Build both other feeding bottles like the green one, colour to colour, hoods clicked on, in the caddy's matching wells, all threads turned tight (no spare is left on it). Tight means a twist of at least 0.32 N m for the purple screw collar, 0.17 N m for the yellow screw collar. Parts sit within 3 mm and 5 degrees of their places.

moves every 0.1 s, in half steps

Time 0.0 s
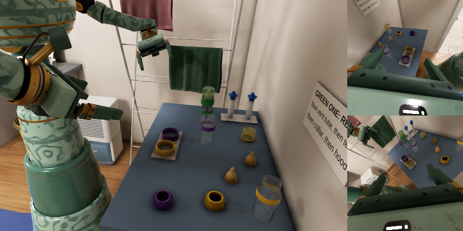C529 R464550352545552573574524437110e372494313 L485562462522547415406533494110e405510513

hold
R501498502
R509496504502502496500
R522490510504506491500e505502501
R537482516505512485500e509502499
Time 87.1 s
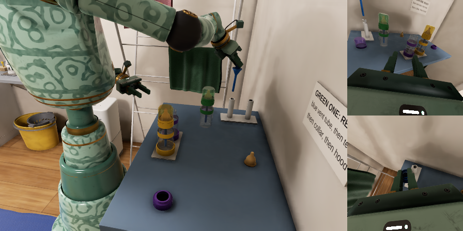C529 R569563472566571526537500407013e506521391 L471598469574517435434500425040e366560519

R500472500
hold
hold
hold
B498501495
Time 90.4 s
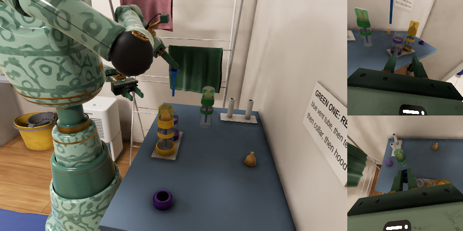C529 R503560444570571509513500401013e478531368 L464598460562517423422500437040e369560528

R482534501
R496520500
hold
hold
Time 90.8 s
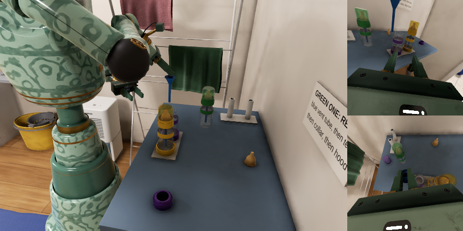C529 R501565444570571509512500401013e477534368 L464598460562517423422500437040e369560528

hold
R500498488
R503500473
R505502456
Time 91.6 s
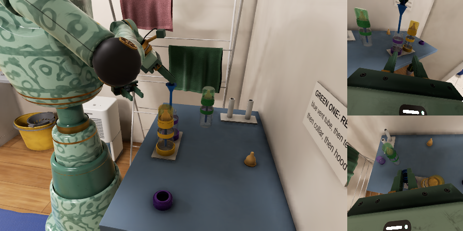C529 R502569432570571509512500401013e473531356 L464598460562517423422500437040e369560528

R500566496
R500574500
R498574501
R498560501501500502500
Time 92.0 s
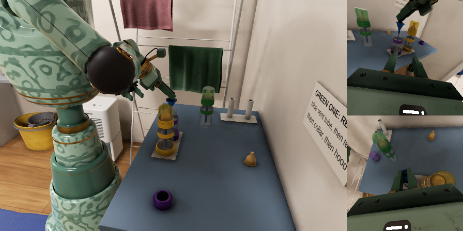C529 R503584432570570509512500401013e470536356 L464598460562517423422500437040e369560528

R497544499
R499530498
R499522498
R500512500
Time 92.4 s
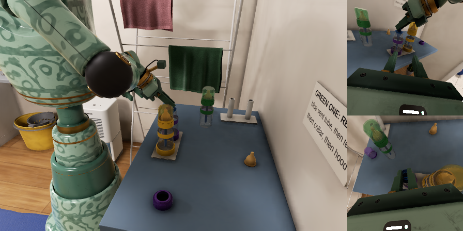C529 R503592432570571509513500401013e469538356 L464598460562517423422500437040e369560528

hold
hold
hold
R500502500500500500517
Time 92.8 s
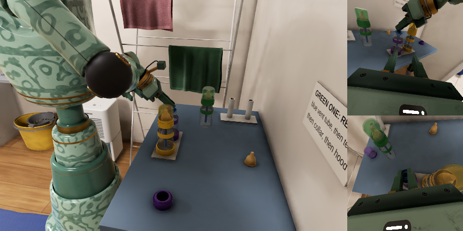C529 R503592432570571509513500401014e469538356 L464598460562517423422500437040e369560528

hold
hold
R497502499
R499494498
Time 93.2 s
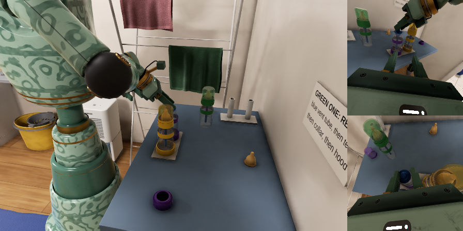C529 R502592432570570509513500401030e469538356 L464598460562517423422500437040e369560528

R500480500
R520470491
R549472472498502501500
R577480458501504502500
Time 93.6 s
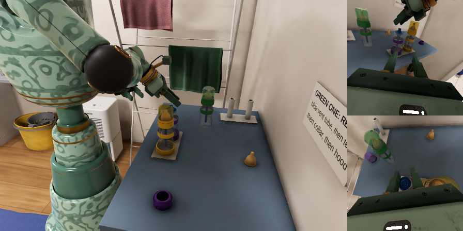C529 R509587428570571508512500401030e470534354 L464598460562517423422500437040e369560528

R593492449501504502500
R598504446500504500524
R598510446e510462481
R596514447500502500500
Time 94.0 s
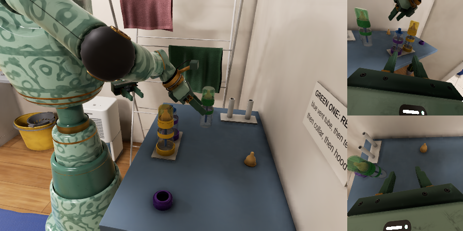C529 R530588417570571506509500400054e472525348 L464598460562517423422500437040e369560528

R595518445
R595524445500502500500
R596528447500504500500
R593536449
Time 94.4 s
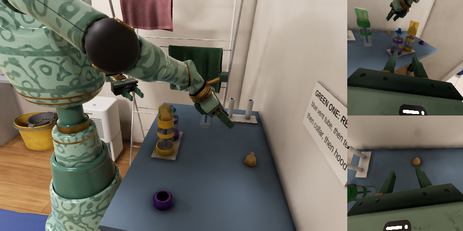C529 R551593405570571505507500400054e474522349 L464598460562517423422500437040e369560528

R589542451500502500500
R581552456500502500500
R569562463500504500500
R548562475
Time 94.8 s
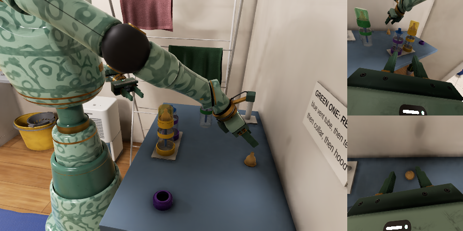C529 R568605396570572504505500400054e478525358 L464598460562517423422500437040e369560528

R523550487
R507530496
R498514501
hold
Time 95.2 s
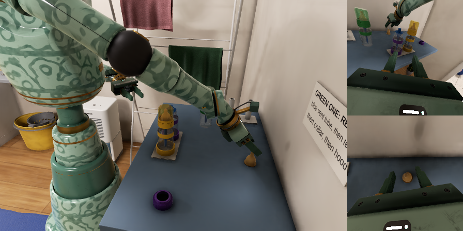C529 R570610394570572503505500400054e479529365 L464598460562517423422500437040e369560528

hold
hold
R501512502
R502526503
R501544502
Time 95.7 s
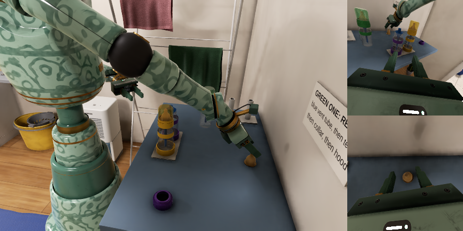C529 R570613395570572503505500400054e478531368 L464598460562517423422500437040e369560528

R500556500
R500550500
R500532500
R500512500
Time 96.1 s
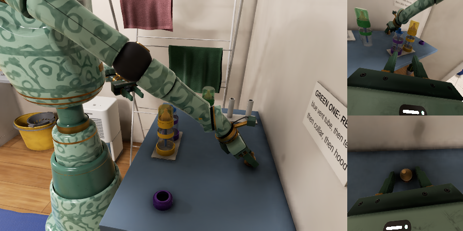C529 R570623395570572504505500400054e477538381 L464598460562517423422500437040e369560528

R500502500
R500498500502500499500
hold
hold
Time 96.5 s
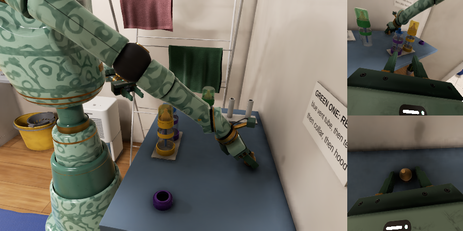C529 R570623395570571504505500400054e476538381 L464598460562517423422500437040e369560528

R500500500500500500473
hold
hold
hold
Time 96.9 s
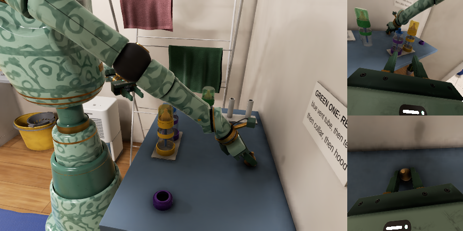C529 R570623395570571504505500400030e476538382 L464598460562517423422500437040e369560528

R498498501
R498486501
R498470501
R490446503
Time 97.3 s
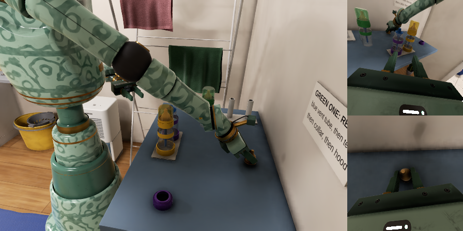C529 R570620395570571504505500400029e477536376 L464598460562517423422500437040e369560528

R478428510
R460418518500498500500e501448409
R438420529
R421428536499498503500
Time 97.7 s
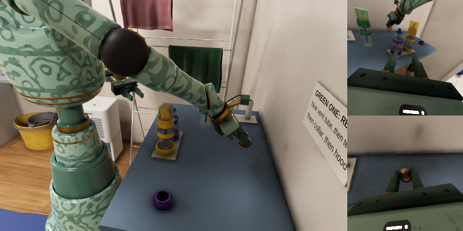C529 R562604399570571504506500400029e477526357 L464598460562517423422500437040e369560528

R413436541499496503500
R408444544
R406454545500498500500
R401462545500498500500
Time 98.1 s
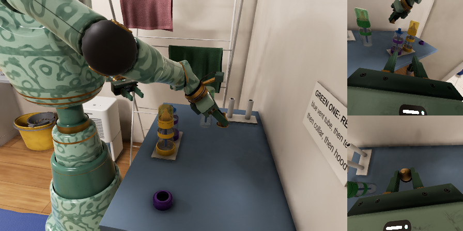C529 R543592408570571505508500400029e473523347 L464598460562517423422500437040e369560528

R402464547
R401468548499498503500
R396474548499496503500
R396480548
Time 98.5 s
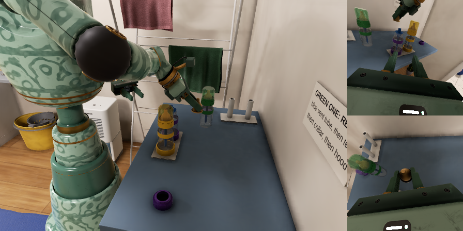C529 R522584418570571507510500400029e471526346 L464598460562517423422500437040e369560528

R397486550500498500500
R401492548500496500500
R404500546
R428512535498498501500e493540536
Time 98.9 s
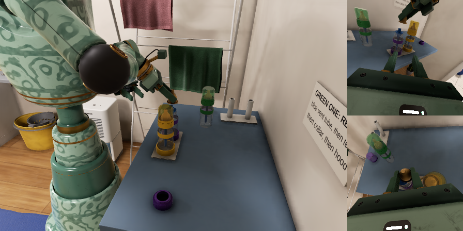C529 R501582428570571508511501401029e469535352 L464598460562517423422500437040e369560528

R457520522
R480516509
R492508502
hold
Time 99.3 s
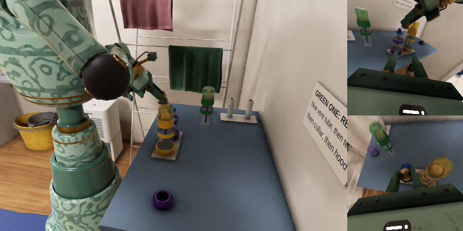C529 R495585431570571508512500401029e468539355 L464598460562517423422500437040e369560528

hold
R510500501
R520500502
R530504504
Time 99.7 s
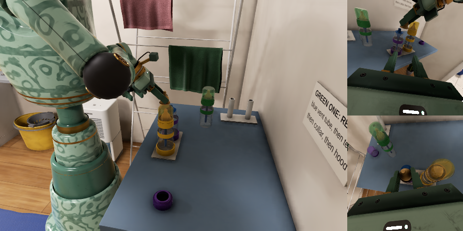C529 R497585431570571508512500401029e469538355 L464598460562517423422500437040e369560528

R534508503
R524520502
R512528500
R503526501
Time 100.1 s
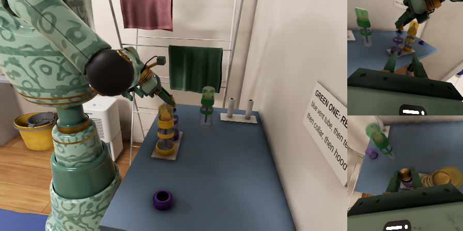C529 R502589432570571508512500401029e470537356 L464598460562517423422500437040e369560528

R500518500
R497510499
hold
hold
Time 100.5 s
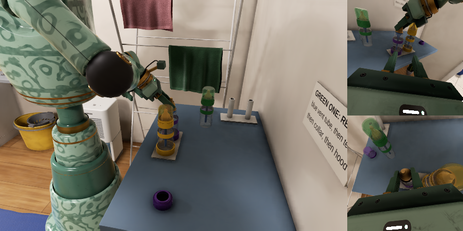C529 R502592432570571508512500401029e469538356 L464598460562517423422500437040e369560528

R500500500
hold
R500500500500500500517
hold
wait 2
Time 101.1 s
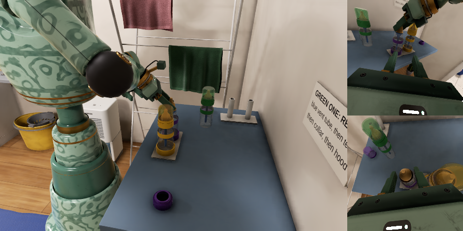C529 R502592432570571508512500401046e469538356 L464598460562517423422500437040e369560528

R500492500
R500478500
R501456497501502502500
R500430496502504503500
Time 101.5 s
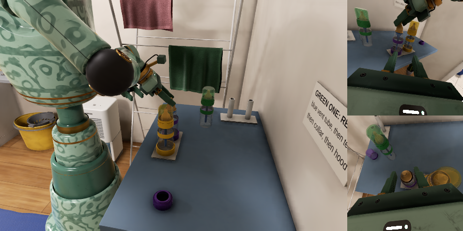C529 R502585431569572508511501401046e470537356 L464598460562517423422500437040e369560528

R498420476504514511500
R496428445509528520500e501466462
R493452416510538526500
R492480398511540528500
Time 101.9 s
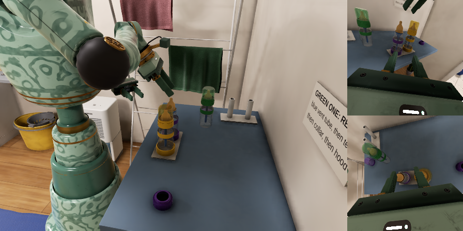C529 R501573418558581500490508401046e470530348 L464598460562517423422500437040e369560528

R492504389511540528528
R491520388510538526500
R491530392510536526500
R492538394509534525500
